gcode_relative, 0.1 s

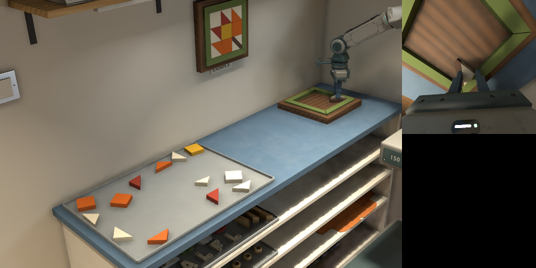R -155 -519 50, 0 0 -100, -71 -71 0, 30. Base. Camera 1691 628 918, -60 -67 -44, -73 68 -5

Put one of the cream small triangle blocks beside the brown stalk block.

G91 G1 X0.0 Y0.0 Z0.0 A0.0 B0.0 C0.0 S25.9
